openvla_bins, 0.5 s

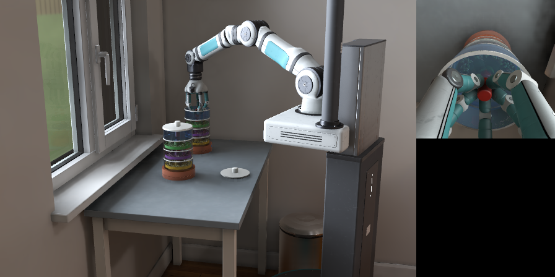R -52 -128 2449, 3 97 24, -44 -20 87, 17, tips 0 -17 146, 14 -5 145, 8 13 146, -11 14 146, -17 -5 146. Base. Camera 713, -1 -96 -26

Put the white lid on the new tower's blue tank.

128 118 125 128 128 128 57 128 120 129 137 125 129 135 135 129 123 136 129 120 125 128 128 128 128
